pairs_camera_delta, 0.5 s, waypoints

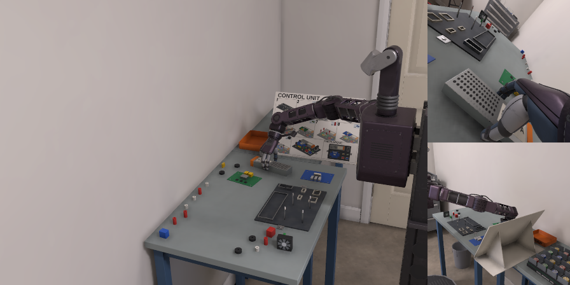R 256 97 2113, 5 91 41, -63 35 -70, 66, tips 13 0 105, 20 79 106, 5 79 105, -8 34 56, -18 33 50. Base. Camera 992, -5 -91 -41

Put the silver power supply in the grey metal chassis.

position x=+0 y=+0 z=+0 grip=-9 thumb thumb_x=+0 thumb_y=+4 thumb_z=+0 index index_x=+0 index_y=-6 index_z=+0 middle middle_x=+0 middle_y=-7 middle_z=+0 ring ring_x=+0 ring_y=+0 ring_z=+0 little little_x=+0 little_y=+0 little_z=+0
